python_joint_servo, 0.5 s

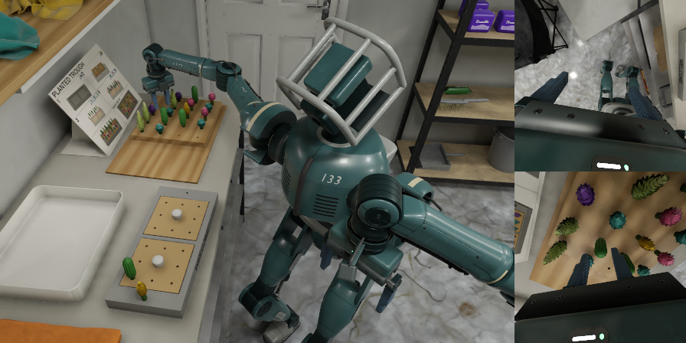R joints 83 116 -80 52 -90 95 -149, 46 -794 131, -1 0 -100, -100 9 1, 40. L joints 138 59 -95 111 -52 114 -120, 320 260 352, 0 0 -100, 0 -100 0, 110. Torso joints 363. Base. Camera 727 416 960, -54 -53 -66, -71 70 2
right.servo_j([1.455, 2.023, -1.405, 0.904, -1.575, 1.651, -2.594])
right.gripper.move(0.040)
left.servo_j([2.411, 1.030, -1.656, 1.944, -0.902, 1.982, -2.102])
left.gripper.move(0.110)
torso.move(0.363)
base.move(0.000, 0.000, 0.000)

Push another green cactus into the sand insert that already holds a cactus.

right.servo_j([1.528, 2.030, -1.599, 0.925, -1.521, 1.529, -2.584])
